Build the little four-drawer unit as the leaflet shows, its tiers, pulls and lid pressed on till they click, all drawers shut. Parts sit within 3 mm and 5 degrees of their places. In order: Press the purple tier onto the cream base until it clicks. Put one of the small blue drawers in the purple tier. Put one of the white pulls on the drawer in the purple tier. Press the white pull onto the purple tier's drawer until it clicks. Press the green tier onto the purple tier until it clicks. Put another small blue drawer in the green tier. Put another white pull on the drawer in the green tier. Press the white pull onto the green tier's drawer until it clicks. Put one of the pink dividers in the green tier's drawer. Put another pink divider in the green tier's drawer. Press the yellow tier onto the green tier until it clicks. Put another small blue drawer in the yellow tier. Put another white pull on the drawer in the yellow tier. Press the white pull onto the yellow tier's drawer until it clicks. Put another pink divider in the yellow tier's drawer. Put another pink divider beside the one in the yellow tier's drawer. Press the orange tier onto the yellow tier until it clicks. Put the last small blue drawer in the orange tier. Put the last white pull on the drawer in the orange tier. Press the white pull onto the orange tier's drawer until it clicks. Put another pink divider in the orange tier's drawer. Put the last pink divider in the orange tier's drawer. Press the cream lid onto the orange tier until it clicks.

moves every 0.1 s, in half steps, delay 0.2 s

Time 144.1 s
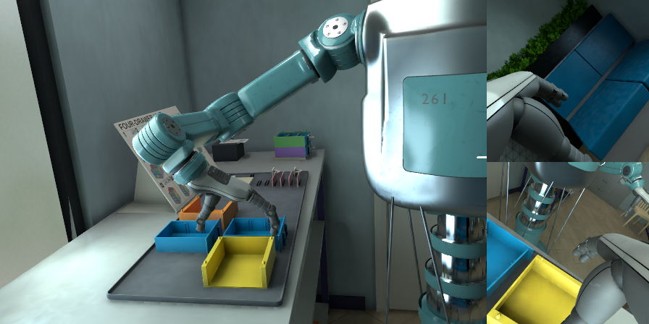C513 R493574423504598520598500480096t515476617i521617617m504618618e492529479 L618576347478591464548542577096t515512623i521394624m504394625e696559427

R500540498
R500536500
R500528502
R500520500
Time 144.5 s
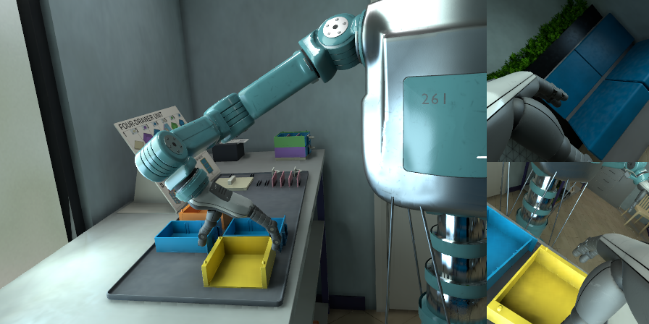C513 R493583423504598520598500480096t515476617i521617617m504618618e492530478 L618576347478591464548542577096t515512623i521394624m504394625e696559427

R500514500
hold
R500502500
Rt500501501i500499502m500498502
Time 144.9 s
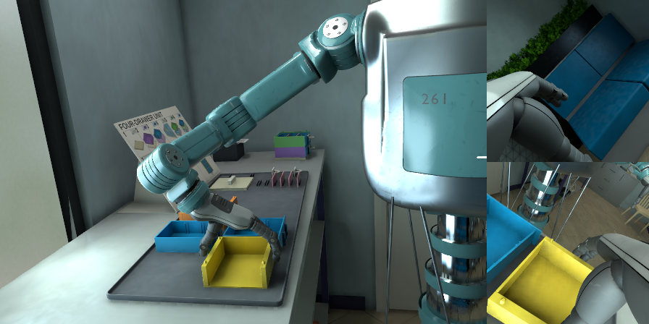C513 R493587423504598520598500480096t515476617i521617617m504618618e493531478 L618576347478591464548542577096t515512623i521394624m504394625e696559427

Rt500505503i500496503m500495503
Ri500495503m500495503
Ri500492504m500495503
Rt500502501m500496503
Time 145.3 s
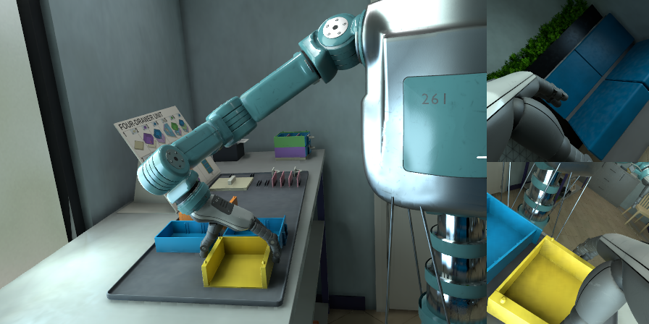C513 R493588423504598520598500480096t515477617i521617618m504617619e493531478 L618576347478591464548542577096t515512623i521394624m504394625e696559427

Rt500497498i499500500m500496503
Ri500501499m500495503
Rm500494502
Rt500501500i500499501m500499500
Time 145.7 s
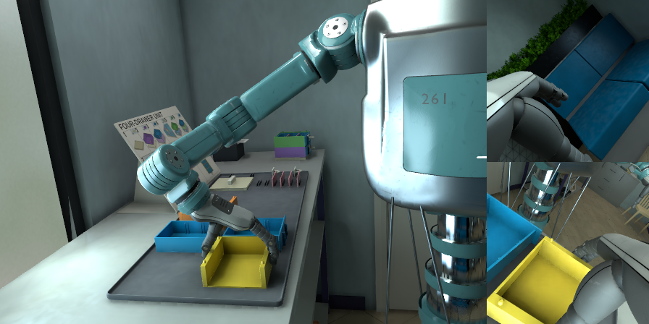C513 R493588423504598520598500480096t515479619i521612621m504611623e493531478 L618576347478591464548542577096t515512623i521394624m504394625e696559427

Rt500515505i500489504m500495500
Rt501531508i499478506m500489501
Rt501542506i499472505m500483501
R500498500m500482502
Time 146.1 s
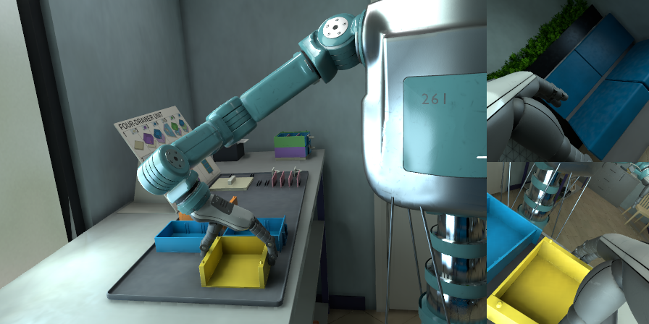C513 R493588423504598520598500480096t515479618i521611621m504609624e493531478 L618576347478591464548542577096t515512623i521394624m504394625e696559427

R500488500t500541505i499473505m500481502
R500472500t500539504m500480502
R500458500
R500450498500500498500
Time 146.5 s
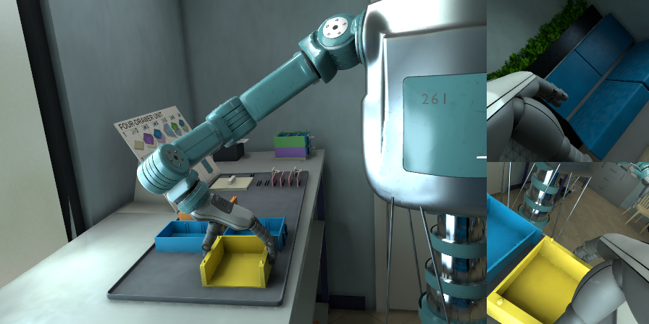C513 R493587423504598520598500480096t516483620i521609621m504609624e493531478 L618576347478591464548542577096t515512623i521394624m504394625e696559427

R504446499
R511444498
R521452496t498537503i500470506m500477502
R528464494e493484505
